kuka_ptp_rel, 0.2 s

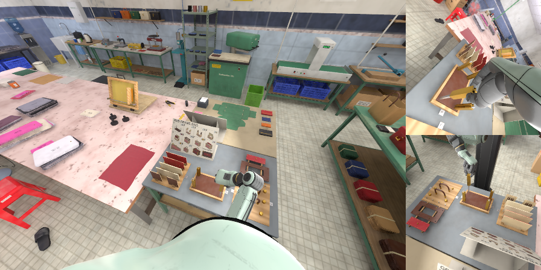R joints 10 0 115 42 -103 -92, 482 64 219, 27 2 -96, 0 100 3, 7, tips 20 37 149, 22 72 150, 8 54 76, -13 52 68. Torso joints 835. Base. Head 23 46. Camera 104 32 1009, 64 27 -72, 39 -92 0

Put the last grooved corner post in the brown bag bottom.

PTP_REL {A1 -0.01, A2 -0.57, A3 -1.90, A4 -0.35, A5 1.84, A6 -1.67}
GRIP(0.0)
